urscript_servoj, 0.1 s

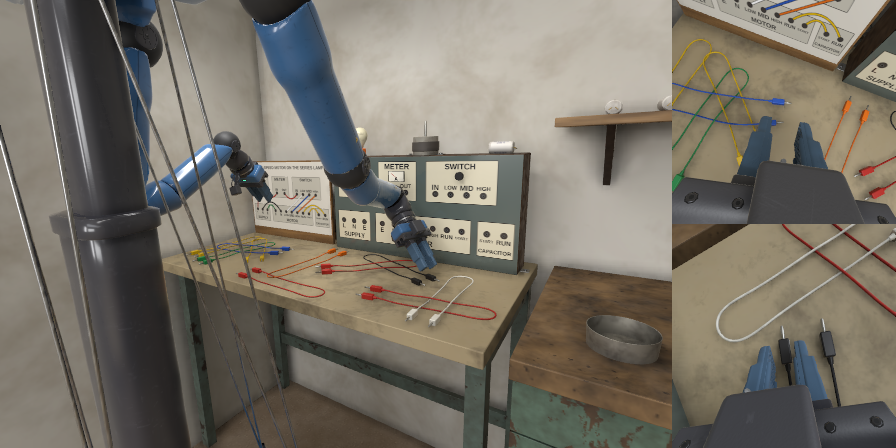R joints -10 32 43 -34 -101 125, 535 -263 40, -28 -61 -74, -91 41 0, 23. L joints 1 -18 138 -7 -79 9, 443 250 212, 66 13 -74, 20 -98 0, 26. Torso joints 742. Base. Camera -366 -645 373, 78 59 -22, 59 -80 -5
servoj([-0.1686, 0.5662, 0.7580, -0.5973, -1.7568, 2.1850]) # right
rq_move(194) # right
servoj([0.0180, -0.3113, 2.4143, -0.1258, -1.3781, 0.1561]) # left
rq_move(184) # left
set_torso([0.742])
set_base([0.000, 0.000, 0.0000])

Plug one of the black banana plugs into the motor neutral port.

servoj([-0.1614, 0.5785, 0.6810, -0.5955, -1.6969, 2.2145]) # right
servoj([0.0193, -0.3109, 2.4136, -0.1246, -1.3778, 0.1552]) # left
set_base([0.000, 0.000, -0.0002])
